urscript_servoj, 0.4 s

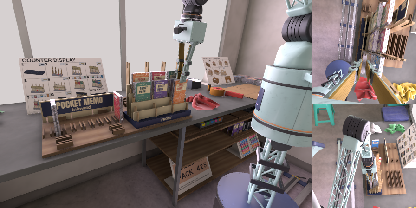R joints -32 30 136 -27 13 -2, 505 257 216, 9 -6 -99, 87 -49 11, 15. Torso joints 251. Base. Camera 258 1009 354, 42 -84 -34, -89 -46 4
servoj([-0.5577, 0.5276, 2.3704, -0.4681, 0.2199, -0.0420])
rq_move(233)
set_torso([0.251])
set_base([0.000, 0.000, 0.0000])

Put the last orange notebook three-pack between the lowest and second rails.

servoj([-0.6219, 0.5469, 2.4082, -1.0587, 0.2171, 0.6072])
rq_move(236)
set_base([0.000, 0.000, -0.0001])
